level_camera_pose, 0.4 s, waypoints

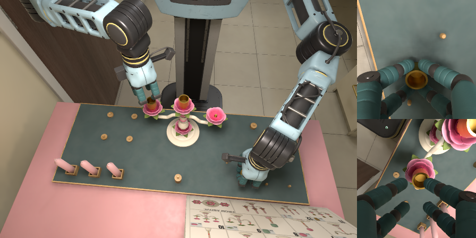R -95 476 342, -1 100 1, 47 1 -88, 19, tips 19 -19 130, 19 17 130, -19 17 130, -19 -17 130. L 199 651 170, 0 100 0, 17 0 98, 4, tips 19 10 130, 19 -10 130, -19 -9 130, -19 9 130. Base. Camera 696, -1 87 48, 100 1 0
R476619335499600501547501412019t500500500i500500500m500500500r500500500 L550663292500600500517500598004t500500500i500500500m500500500r500500500 B500500500

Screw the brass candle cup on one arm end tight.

R480619335500600500550500414022t500499501i500502501m500502501r500498501 L550662292500600500517500598000t500495498i500507497m500507498r500493497
